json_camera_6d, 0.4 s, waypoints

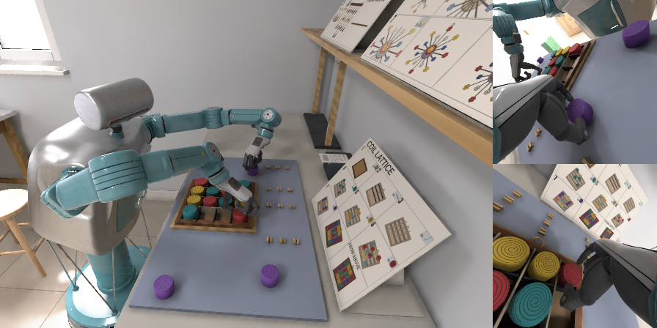R -20 160 854, -1 86 51, 92 22 -34, 31, tips 16 16 108, 16 78 108, 6 45 63. L 27 18 1112, -2 86 51, 57 -41 71, 25, tips 16 -19 107, 16 -74 107, 6 -44 71. Base. Camera 616, 1 -86 -51
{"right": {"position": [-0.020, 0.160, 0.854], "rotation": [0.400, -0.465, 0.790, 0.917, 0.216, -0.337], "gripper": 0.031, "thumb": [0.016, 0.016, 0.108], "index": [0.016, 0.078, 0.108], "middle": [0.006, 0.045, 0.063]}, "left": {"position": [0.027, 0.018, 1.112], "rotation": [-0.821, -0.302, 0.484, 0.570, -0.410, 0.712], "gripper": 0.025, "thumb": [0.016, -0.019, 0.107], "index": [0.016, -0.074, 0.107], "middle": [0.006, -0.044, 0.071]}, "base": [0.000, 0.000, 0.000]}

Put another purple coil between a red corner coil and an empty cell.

{"right": {"position": [0.001, 0.166, 0.790], "rotation": [0.408, -0.461, 0.788, 0.913, 0.210, -0.349], "gripper": 0.032, "thumb": [0.015, 0.014, 0.109], "index": [0.016, 0.080, 0.109], "middle": [0.006, 0.043, 0.073]}, "left": {"position": [0.017, -0.008, 1.082], "rotation": [-0.826, -0.298, 0.478, 0.563, -0.416, 0.714], "gripper": 0.010, "thumb": [0.017, -0.024, 0.106], "index": [0.017, -0.069, 0.106], "middle": [0.006, -0.044, 0.067]}, "base": [0.000, 0.001, 0.000]}
